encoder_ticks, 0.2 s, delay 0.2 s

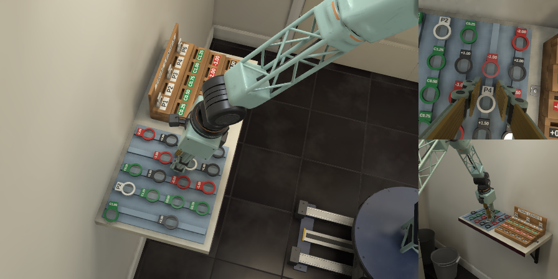R joints -14 49 95 -12 21 25, 931 206 21, 28 0 -96, -1 -100 0, 34. Torso joints 170. Base. Camera 784 750 1146, 7 -48 -87, -97 -24 6
1884,2604,3127,1915,2288,2335,34,170,0,0,2048

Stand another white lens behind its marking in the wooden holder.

1897,2645,2998,2027,2499,2219,34,170,0,0,2048
